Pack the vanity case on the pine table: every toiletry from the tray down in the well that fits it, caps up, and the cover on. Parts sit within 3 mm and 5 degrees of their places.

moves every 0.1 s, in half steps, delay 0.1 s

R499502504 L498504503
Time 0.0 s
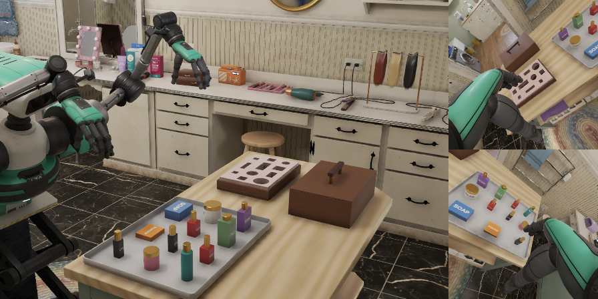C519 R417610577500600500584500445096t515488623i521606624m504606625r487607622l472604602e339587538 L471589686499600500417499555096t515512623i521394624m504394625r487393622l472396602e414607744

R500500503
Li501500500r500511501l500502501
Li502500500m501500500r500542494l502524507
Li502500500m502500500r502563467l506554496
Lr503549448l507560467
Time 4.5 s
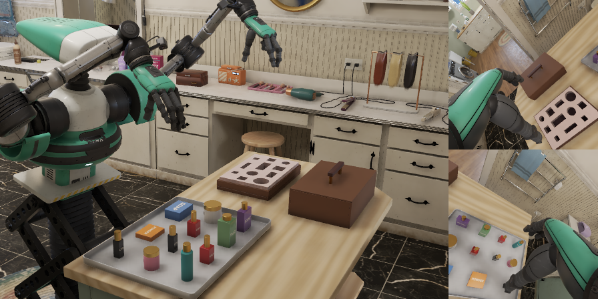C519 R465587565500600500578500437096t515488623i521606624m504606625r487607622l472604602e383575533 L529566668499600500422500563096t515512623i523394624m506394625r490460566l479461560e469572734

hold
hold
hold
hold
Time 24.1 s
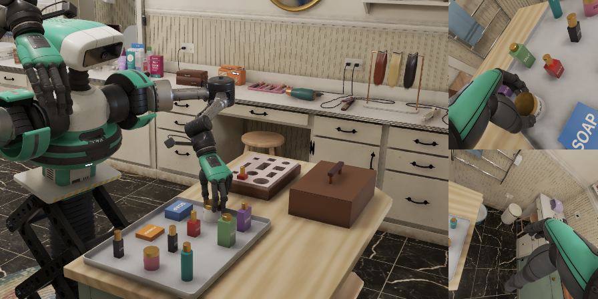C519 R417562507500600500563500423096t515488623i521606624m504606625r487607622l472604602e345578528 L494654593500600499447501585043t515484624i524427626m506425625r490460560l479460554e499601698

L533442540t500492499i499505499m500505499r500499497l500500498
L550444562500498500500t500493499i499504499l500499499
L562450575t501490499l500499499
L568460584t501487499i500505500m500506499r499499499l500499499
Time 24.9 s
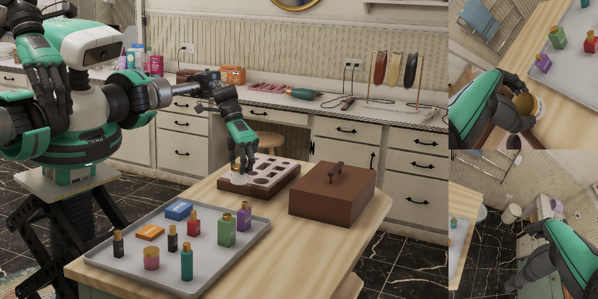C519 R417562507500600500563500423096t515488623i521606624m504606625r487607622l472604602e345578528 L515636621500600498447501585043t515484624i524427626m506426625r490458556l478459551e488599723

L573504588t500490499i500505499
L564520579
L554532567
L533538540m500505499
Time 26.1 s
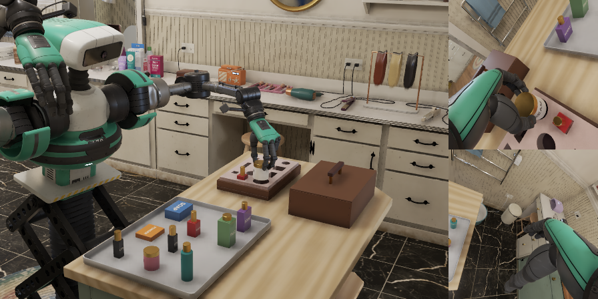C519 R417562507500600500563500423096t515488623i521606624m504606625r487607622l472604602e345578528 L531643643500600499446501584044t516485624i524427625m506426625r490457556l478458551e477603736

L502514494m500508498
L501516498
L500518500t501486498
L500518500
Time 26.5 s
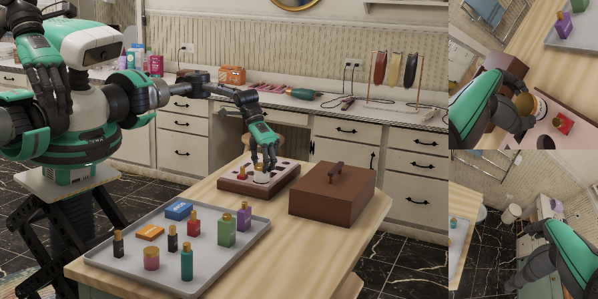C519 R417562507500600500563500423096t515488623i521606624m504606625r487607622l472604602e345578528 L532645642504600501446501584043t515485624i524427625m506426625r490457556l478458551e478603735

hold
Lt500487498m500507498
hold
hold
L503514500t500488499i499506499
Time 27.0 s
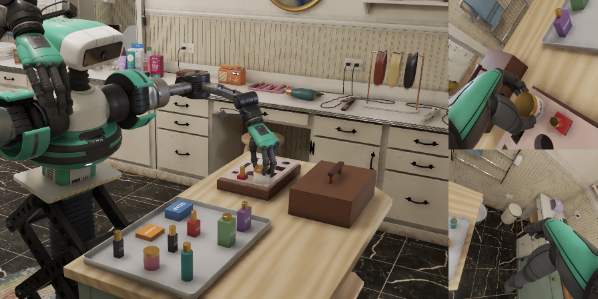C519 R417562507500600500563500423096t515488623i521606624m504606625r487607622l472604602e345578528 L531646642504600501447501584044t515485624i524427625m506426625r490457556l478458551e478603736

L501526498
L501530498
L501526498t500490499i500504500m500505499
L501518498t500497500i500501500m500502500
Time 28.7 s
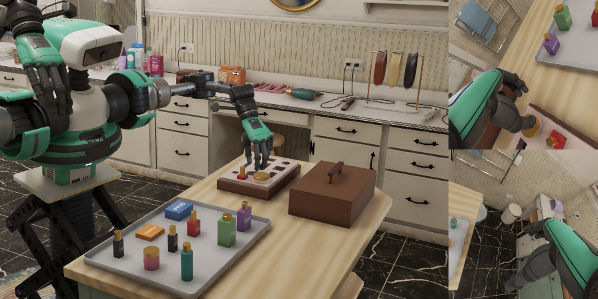C519 R417562507500600500563500423096t515488623i521606624m504606625r487607622l472604602e345578528 L524638630504600501458501591042t515482625i524426626m506426626r490460566l479461560e483601730

L435484404500530503500t500498500i500502500m500502500
L437488402499532502500t501491498i500506499m500506498r500500499l500500499
L435496401499532502500t500498500i500501500m500501500r499500500l499500500
L435498401499532502500t500501500
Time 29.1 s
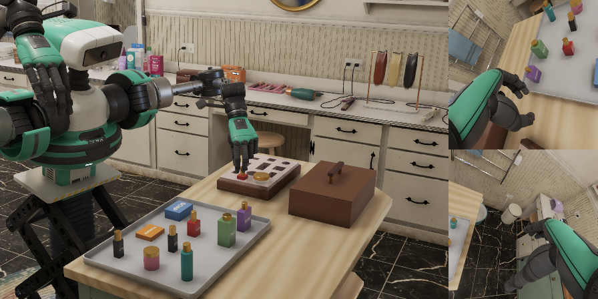C519 R417562507500600500563500423096t515488623i521606624m504606625r487607622l472604602e345578528 L511633611503600501479500598032t515477624i524430625m506430625r491460566l479461559e492597716

L435500401499532502500r500500501l500500501e528478410
L435504401499532502500l501500500
L437508402499530502500
L437512402499530502500
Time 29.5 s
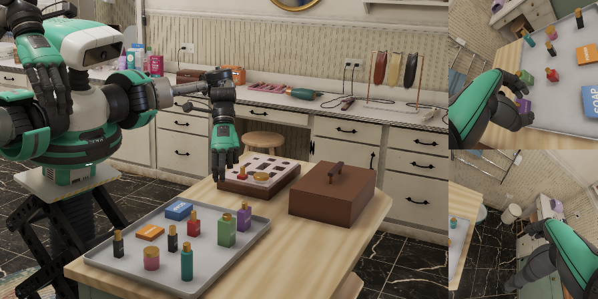C519 R417562507500600500563500423096t515488623i521606624m504606625r487607622l472604602e345578528 L497632590502600500501500600034t515478624i524429625m506429626r490460566l478461560e499593697

L437514402499532502500
L437518402499532502500e497500396
L437522402498530503500e490504395
L437530405499530502500e482508397
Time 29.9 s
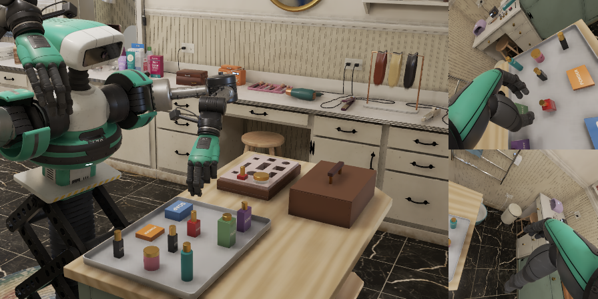C519 R417562507500600500563500422096t515488623i521606624m504606625r487607622l472604602e345578528 L484634570501600500524500597034t515478624i524429625m506429626r490460566l479461560e500594676

L443538414499528502500e478516406
L453542428499524502500
L472544453499514502500
L489536478497506500500
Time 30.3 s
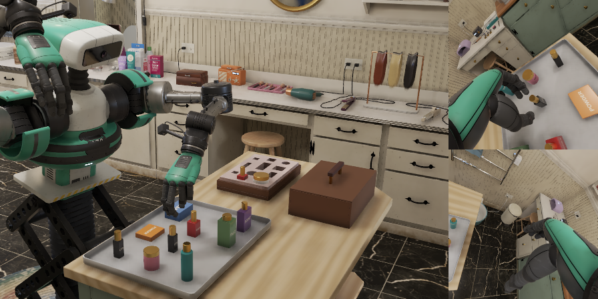C519 R417562507500600500563500422096t515488623i521606624m504606625r487607622l472604602e345578528 L472641553499600500542500591034t515478624i524429625m506429626r490460566l479461559e496597656

L500522493
L503512500
hold
hold
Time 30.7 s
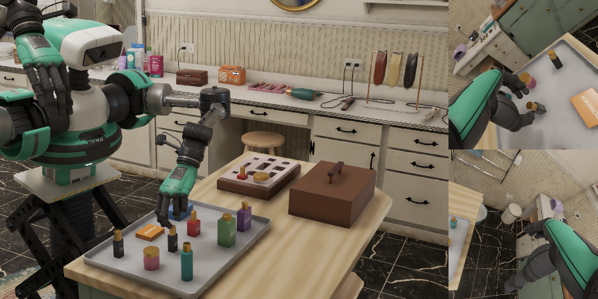C519 R417562507500600500563500423096t515488623i521606624m504606625r487607622l472604602e345578528 L470645550499600499545501589034t515478624i524429625m506429626r490460566l479461559e495600653

L501510498
L503516500
L502526501
L502528501t500498501i500503500m500503500
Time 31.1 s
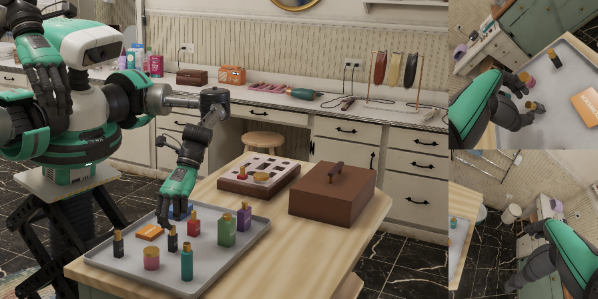C519 R417562507500600500563500423096t515488623i521606624m504606625r487607622l472604602e345578528 L470647550499600499545501589034t515478624i524429625m506429626r490460566l479461559e495601653

L500526500t500492501i500509500m500509500
L501520498t500488500i500512500m500512500
Lt500495499i500503499m500503499
Lt501485496i499508498m500507497r500500498l500500498
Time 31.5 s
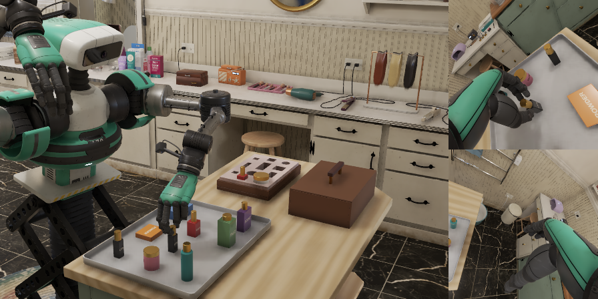C519 R417562507500600500563500423096t515488623i521606624m504606625r487607622l472604602e345578528 L470651550499600499545501589019t515471625i524437626m506437626r490460566l479461559e495603653

Lt500496500i500503500m500503500r500499500l500501500
Lt499504501m500499501l500500501
Lt500491497i499503499m500505498r500500499l501500500
Lt502477490i498508496m500510494r500500497l501500497
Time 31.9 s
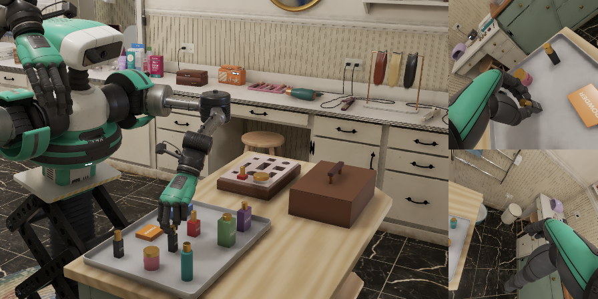C519 R417562507500600500563500423096t515488623i521606624m504606625r487607622l472604602e345578528 L470651550499600499545501589012t515467625i524441625m506439626r490459566l479461559e495603653

Lt503474489i498510495m499512494l501500497
Li498512495m499514494r500500497l500500497
L503490500t503474489i498513495m499516493r500500497l500500497
L503474502t502474488i498513495
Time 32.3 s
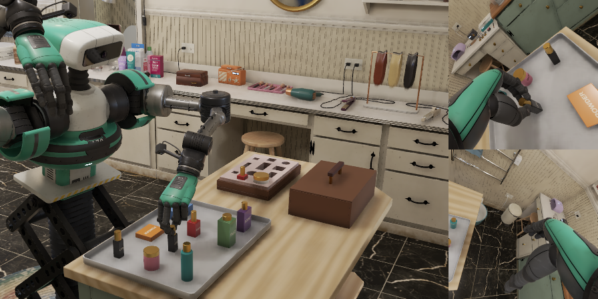C519 R417562507500600500563500423096t515488623i521606624m504606625r487607622l472604602e345578528 L470652550499600499545501589007t516463623i523443624m505440625r490460563l479461556e495603653

L508446513t502475489r500500497l501499498e506468516
L514426532t502477490i497510496m500515493l500499498e510456531
L524420556t501479492i497508497m500514494r500499497l500499498
L531428578t501481492i498507497m501513494
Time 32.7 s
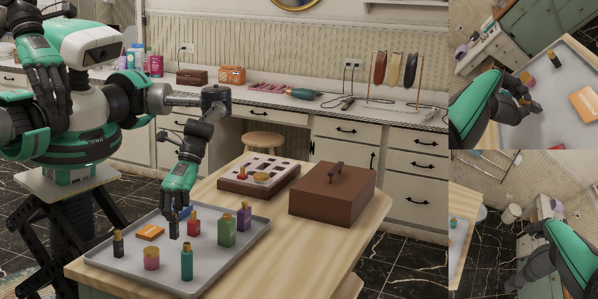C519 R417562506500600500563500423096t515488623i521606624m504606625r487607622l472604602e345578528 L471642553500600499545501589006t516463623i524444624m505440625r490460559l479460553e496598656

L539444595t501483493i499507497m501512494l500499499
L542456600t500485494i499506497m501510495r499499499
L544466604t500485495i499505498l500499499e509488599
L544474609m499511495r500499499e502494602
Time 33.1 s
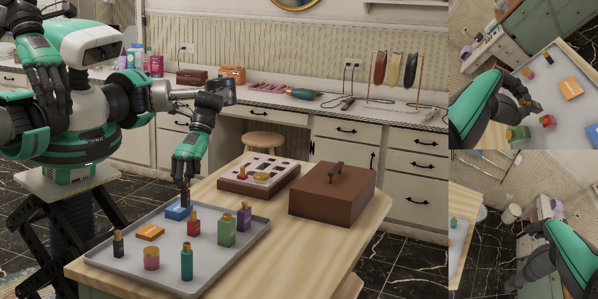C519 R417562507500600500563500423096t515488623i521606624m504606625r487607622l472604602e345578528 L478628571500600498545502589007t516463623i524444624m506439625r490459557l478459552e500595674

L544482611t501484494i498506498m499513494r500499499e495498601
L544488611e488504601
L544492611502498501500e481508601
L544496611e474510597
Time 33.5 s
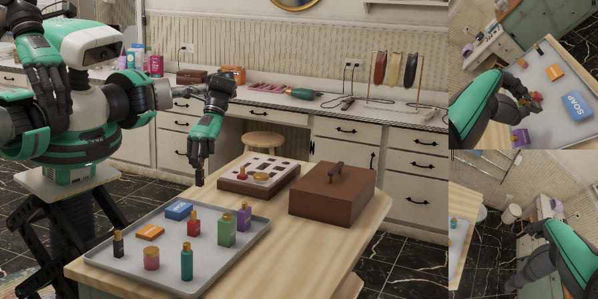C519 R417562507500600500563500423096t515488623i521606624m504606625r487607622l472604602e345578528 L486623594500600498545502589007t515463623i523444624m505439625r490457556l478459551e499595696

L544502611e467514596
L547504611e462512590
L546510612
L546512612
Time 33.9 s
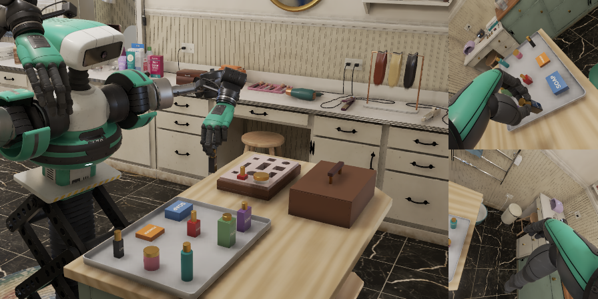C519 R417562507500600500563500423096t515488623i521606624m504606625r487607622l472604602e345578528 L494623616500600498544502590007t515463623i523444624m505439625r490457556l478459551e492598716

L544518611
L545522610
L544530609
L543538606
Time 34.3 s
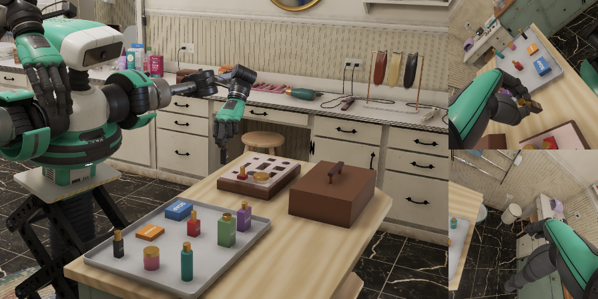C519 R417562507500600500563500423096t515488623i521606624m504606625r487607622l472604602e345578528 L503625639500600498544502590007t515463623i523444624m505439625r490457556l478458551e482601732

L539550595
L531556578
L520552548
L511540520
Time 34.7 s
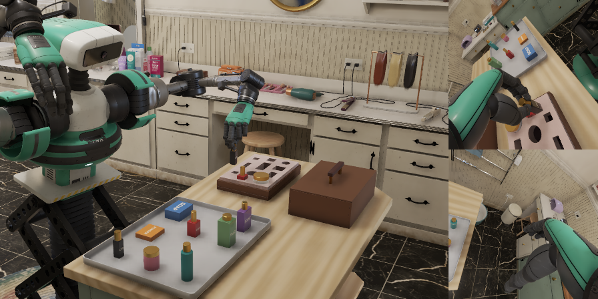C519 R417562507500600500563500423096t515488623i521606624m504606625r487607622l472604602e345578528 L510634659500600498544502590007t515463623i523444624m505439625r490457556l478458551e471602741

L505524503t500484494
hold
hold
hold
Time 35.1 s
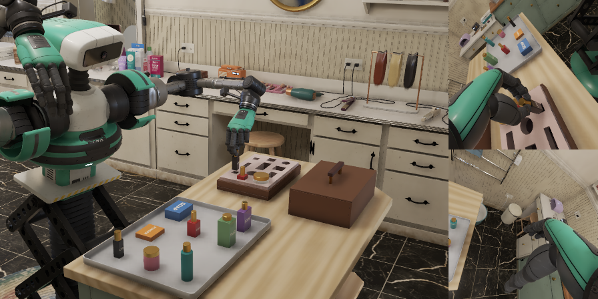C519 R417562507500600500563500423096t515488623i521606624m504606625r487607622l472604602e345578528 L511639662500600499544501590007t515463623i523444624m505439625r490457556l478459551e470602742

L500506500496504499500
L502510501490508500500
L502516501
L502518501
L501518498500502500500
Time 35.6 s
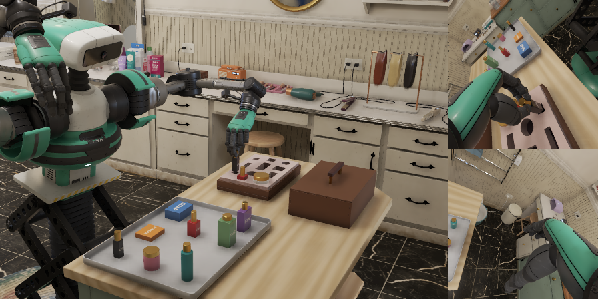C519 R417562507500600500563500423096t515488623i521606624m504606625r487607622l472604602e345578528 L511640662500600494547505588007t515463623i523444624m505439625r490457556l478459551e469603742

L501514498
L501510498
hold
Lt499485494i499505498m500514493
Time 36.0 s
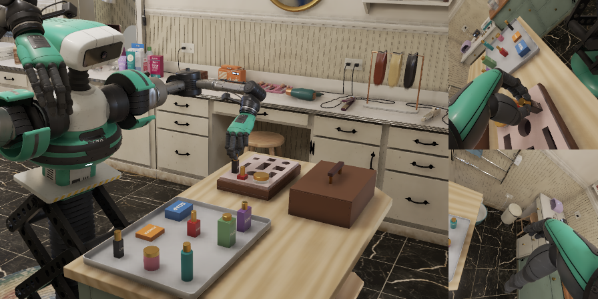C519 R417562507500600500563500423096t515488623i521606624m504606625r487607622l472604602e345578528 L511643662500600494548505588007t515463623i523444624m505439625r490457556l478458551e469603743

hold
L501506498
L501514498
L503524500t500483493i499505498
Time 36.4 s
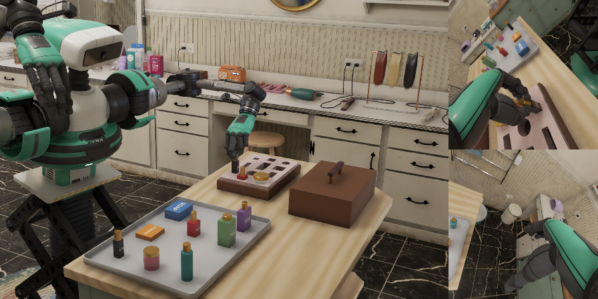C519 R417562507500600500563500423096t515488623i521606624m504606625r487607622l472604602e345578528 L511643662500600494548505588007t515464623i523444624m506440625r490457556l478458551e469603743

L503528500t500482493
L501526498t500487495i499504499m500511495
L501520498t500496499i499501500m500504499
L501514498t500501500i500499500m500499500
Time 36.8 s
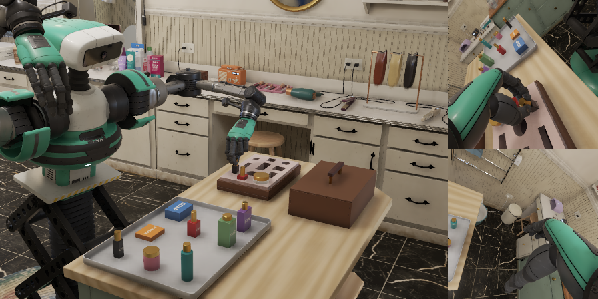C519 R417562507500600500563500423096t515488623i521606624m504606625r487607622l472604602e345578528 L511648662500600494548505588007t515464623i524444624m506439625r490457556l478458551e469603743

Lt500501500
Lt500501500i500498500m500498500
Lt500502500i500497500m500498500
L501500498t500504500i500496500m500496500
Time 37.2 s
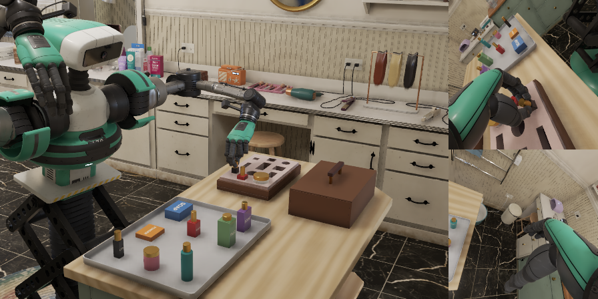C519 R417562507500600500563500423096t515488623i521606624m504606625r487607622l472604602e345578528 L511649662500600494548505588011t514466624i524442624m506437626r490457556l478459551e469603743

L501490498
L499476494t500503500i500497500m500499499r500500503l500500502
L490458476503500507500t500502501i500497501r500501504l500501503
L477446452508500513500t501504501i500495501m500498500r500503504l501502506
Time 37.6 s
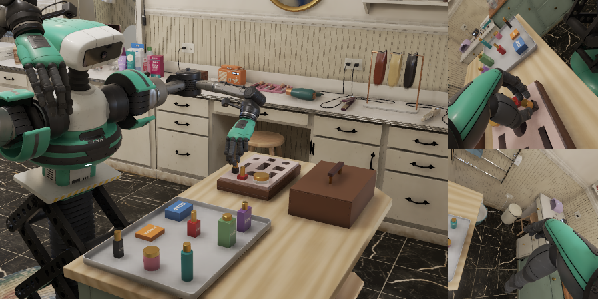C519 R417562507500600500563500423096t515488623i521606624m504606625r487607622l472604602e345578528 L511646662500600494548505588019t514470624i524438624m506434625r490458557l478458551e469603743

L464454426513500519500t501509501i500490501m500492501r500502505
L454472409517500524500t500514500i500486501m500487501r500501505l500500503
L449492399518500527500t500517500i500483500m500484500r500499503l500500502
L446506396517500529500t500518500i500483500m500484500r500500502l500500502e567494425
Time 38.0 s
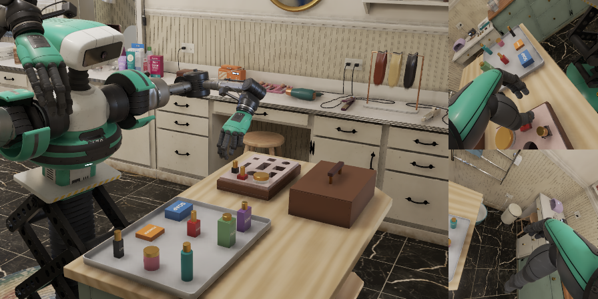C519 R417562507500600500563500422096t515488623i521606624m504606625r487607622l472604602e345578528 L502636646485599504547504588043t515482625i524424626m506424626r490460564l478460557e482603731

L446518396517500529500t500518500i500483500m500483500r500500502
L447522397518500527500t500517500i500483500m500483500
L446532399518500527500t500516498i500488499m500484499
L448536400515498527500i500493499
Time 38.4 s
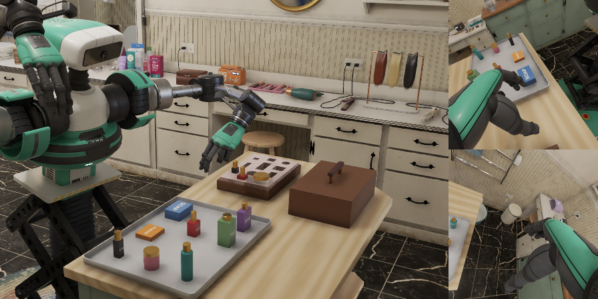C519 R417562507500600500563500423096t515488623i521606624m504606625r487607622l472604602e345578528 L492638628468594515547502588084t515502625i524403626m506404626r490460566l478460559e492602717

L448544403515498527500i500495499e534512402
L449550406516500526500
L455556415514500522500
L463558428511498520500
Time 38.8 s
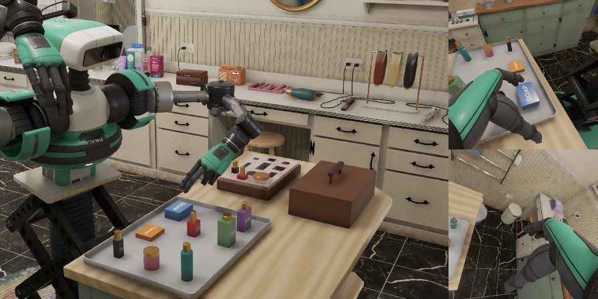C519 R417562507500600500563500422096t515488623i521606624m504606625r487607622l472604602e345578528 L480646609451583526547500588096t515512623i524395624m506394625r490460566l478460559e500605697

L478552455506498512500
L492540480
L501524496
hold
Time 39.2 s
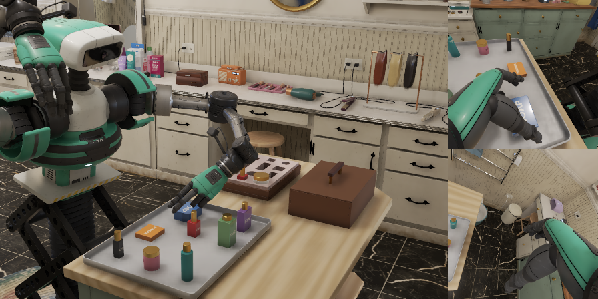C519 R417562506500600500563500423096t515488623i521606624m504606625r487607622l472604602e345578528 L475655599443576530547499588096t515512623i524394624m506394625r490460566l478460559e501611685

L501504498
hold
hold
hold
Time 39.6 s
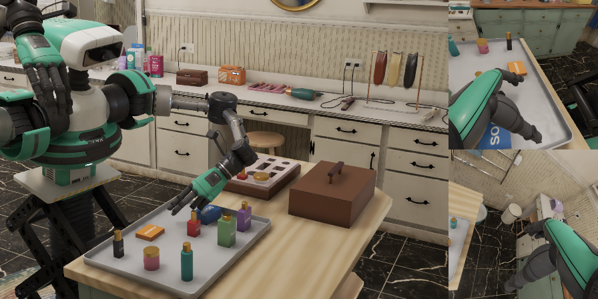C519 R417562507500600500563500423096t515488623i521606624m504606625r487607622l472604602e345578528 L474656598443577530546500589096t515512623i524394624m506394625r490460566l478460559e501611685

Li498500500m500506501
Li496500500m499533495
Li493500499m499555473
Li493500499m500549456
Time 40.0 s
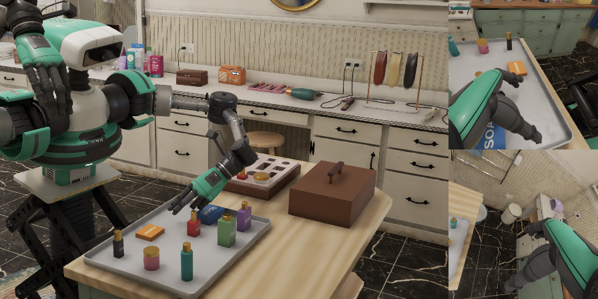C519 R417562507500600500563500423096t515488623i521606624m504606625r487607622l472604602e345578528 L474656598443577530546500589096t515512623i522394624m506407625r490460566l478460559e501611685

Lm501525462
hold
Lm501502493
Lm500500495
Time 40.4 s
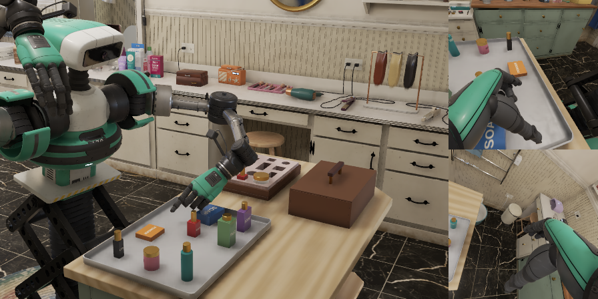C519 R417562507500600500563500423096t515488623i521606624m504606625r487607622l472604602e345578528 L474656598443577530546500589070t515512623i515399625m506456580r490460566l478460559e501611685

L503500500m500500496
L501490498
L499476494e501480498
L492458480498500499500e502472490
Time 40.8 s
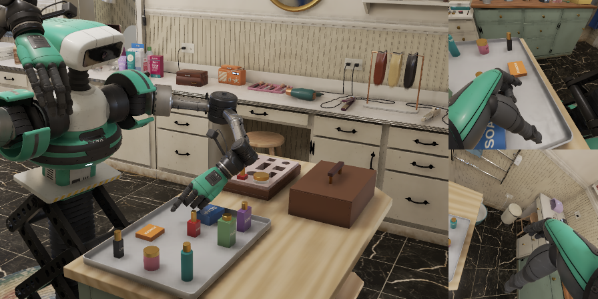C519 R417562507500600500563500423096t515488623i521606624m504606625r487607622l472604602e345578528 L475655599443577530546500589070t515512623i515399625m506456575r490460566l478460559e501611685

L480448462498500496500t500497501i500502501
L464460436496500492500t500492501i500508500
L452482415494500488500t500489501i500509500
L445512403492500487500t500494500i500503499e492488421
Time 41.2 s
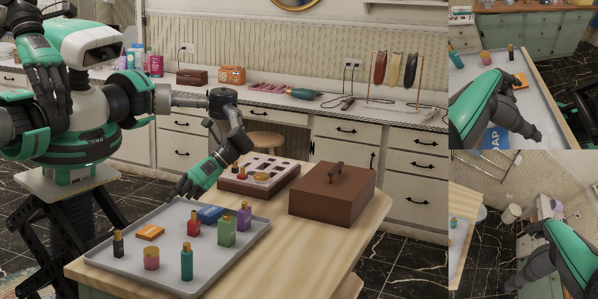C519 R417562507500600500563500423096t515488623i521606624m504606625r487607622l472604602e345578528 L471646591446579528546500589064t515509624i515403626m506456574r490460566l478460559e501607680

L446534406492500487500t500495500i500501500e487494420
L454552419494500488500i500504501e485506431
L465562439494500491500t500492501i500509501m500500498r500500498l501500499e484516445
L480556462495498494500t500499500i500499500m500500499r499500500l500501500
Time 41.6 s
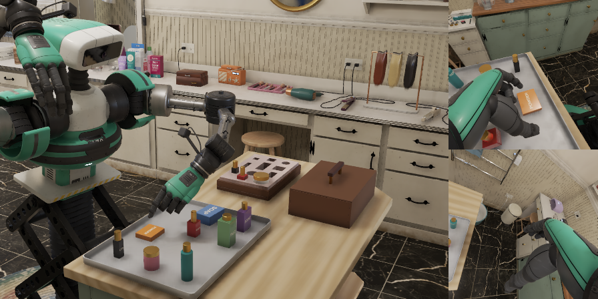C519 R417562507500600500563500422096t515488623i521606624m504606625r487607622l472604602e345578528 L460651573453584525547500588053t515500624i515408626m506456574r490460566l478460559e499607663

L493544483i500496499m500500501r500500501
L501526496m500500501r500500501
hold
hold
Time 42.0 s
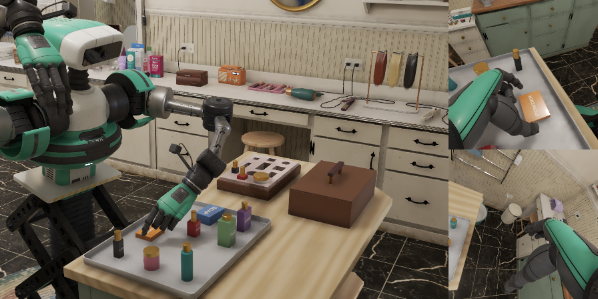C519 R417562507500600500563500423096t515488623i521606624m504606625r487607622l472604602e345578528 L457659568455586523547500589052t515499624i515408625m506456574r490460566l478461559e497610659

L501504498
hold
hold
L503512500
L503522500t500497500i500504500
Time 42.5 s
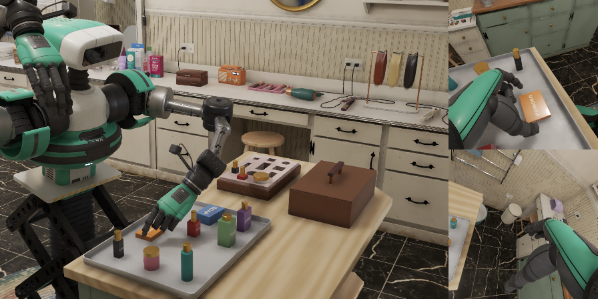C519 R417562507500600500563500423096t515488623i521606624m504606625r487607622l472604602e345578528 L457659568455586523546500589052t515499624i515408625m506456574r490460566l478461559e497610659

L501526498t500491500i500509500
L501522498t500495500i500502500
L501514498t500490500i500510500m500500499r500500499
Lt500499500i500503500m500500501r500499500
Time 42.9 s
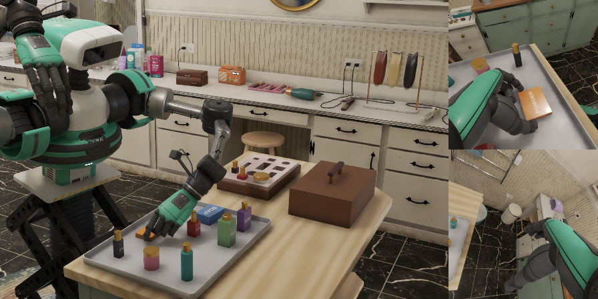C519 R417562507500600500563500423096t515488623i521606624m504606625r487607622l472604602e345578528 L458664568455586523546500589043t515492624i515413625m506456574r490460566l478461559e497612659

Lt500496500i500505500m500500501r500499500
Lt500488499i501512499m500500499r500500499
Lt501474496i502525496m500500497r500500497l501499498
Lt503463492i504535492m500500497l501499497
Lt503466493i504533493m500500497r500500497
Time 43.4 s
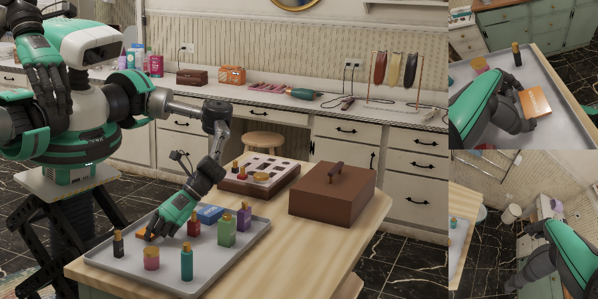C519 R417562507500600500563500423096t515488623i521606624m504606625r487607622l472604602e345578528 L457664568455586523546500589037t515489624i515418625m506456572r490459564l479461558e497613659

Lt502468494i503532493m500500497r500500497l501500498
L503492500t502472495i502528495m500500497r500500497l501500498
L508478503t502476496i501524496m500500497r500500497l500500498
L521458515496500492500t502481498i502520498m500500497r500500497l500500498
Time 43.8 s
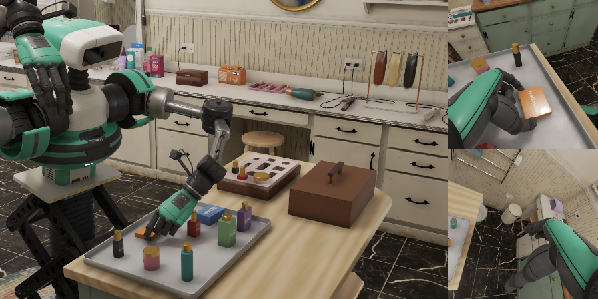C519 R417562507500600500563500423096t515488623i521606624m504606625r487607622l472604602e345578528 L458662568455586523546500589037t514489624i515418625m506456569r490460561l479460555e497612659

L539446527493500485500t502484498i501517498m500500497l500500498e516452543
L557440544488500479500t501486499i501515499m500500497r500499498l500499498e519444564
L569444555486500475500i501514499m500500497r500499498e517450577
L575450564485500473500t501484498i502516498m500499498l500499499e511456588
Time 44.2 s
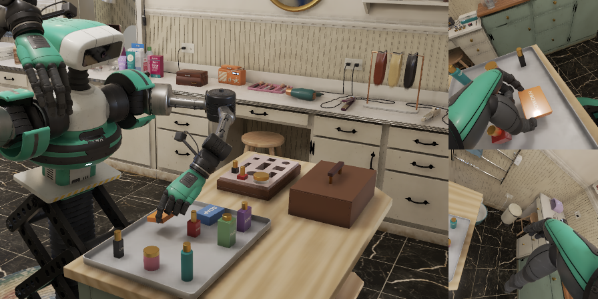C519 R417562507500600500563500423096t515488623i521606624m504606625r487607622l472604602e345578528 L466651575465592517546501589038t515489624i514418625m506456565r490459558l479460552e499605667

L574456569485500470500t501481498i502518498r500499499l500499499
L573458573483502469500t501479497i502520497m500499499
L571462576483502469500t501478497i502521497r499499499
L569468580483500469500r499499499
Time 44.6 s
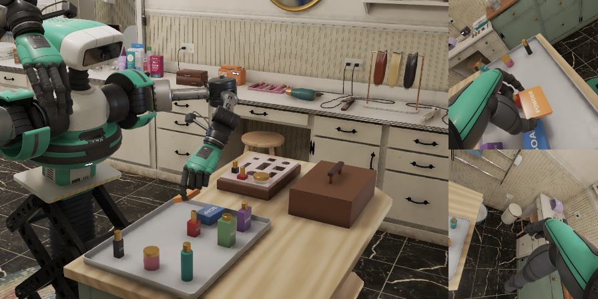C519 R417562507500600500563500423096t515488623i521606624m504606625r487607622l472604602e345578528 L484641591489599504547502589038t515489624i515418625m506455563r490458556l478459551e500598692

L567470583484500467500
L561474587484500467500e466494608
L558476589484500467500e457500607
L554478591484500467500t501479497i501520497e447508607
